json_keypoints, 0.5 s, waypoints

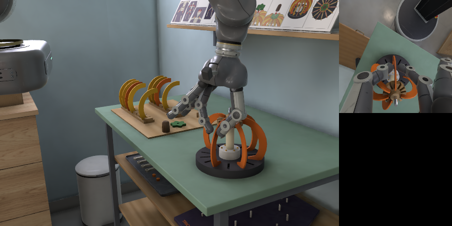R 540 -31 128, -16 0 -99, -61 79 10, 11, tips 0 -18 175, 30 117 164, 0 16 178, -30 118 163. Base. Camera 232 -800 414, 23 93 -29, 97 -25 -3
{"arm": {"points": [559.9, -30.9, 246.5, 549.6, -43.2, 126.5, 530.9, -19.0, 129.6], "thumb": [0.0, -18.0, 175.4], "index": [30.3, 116.8, 163.8], "middle": [0.0, 16.1, 177.9], "ring": [-30.3, 117.8, 163.0]}, "base": [0.0, 0.0, 0.000]}

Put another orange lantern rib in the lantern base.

{"arm": {"points": [542.1, 78.1, 338.3, 533.0, 68.3, 218.1, 515.9, 94.1, 221.3], "thumb": [0.0, -17.8, 175.3], "index": [30.3, 125.9, 156.6], "middle": [0.0, 15.9, 177.9], "ring": [-30.3, 123.8, 157.5]}}
